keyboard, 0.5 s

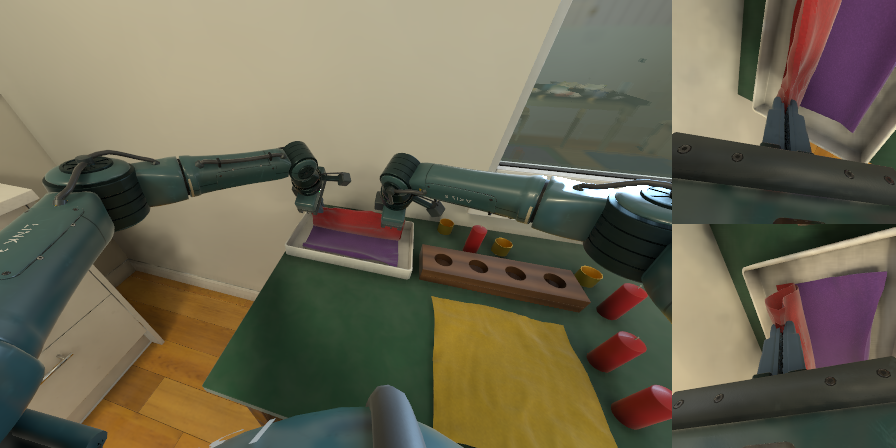R 147 386 500, 13 87 47, -24 49 -84, 2. L -45 385 557, 14 87 47, -23 49 -84, 2. Base. Camera 483, 0 62 78, 100 0 0

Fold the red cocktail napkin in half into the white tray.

R> a2 f3 s4 x2 L> a1 f3 s4 z3
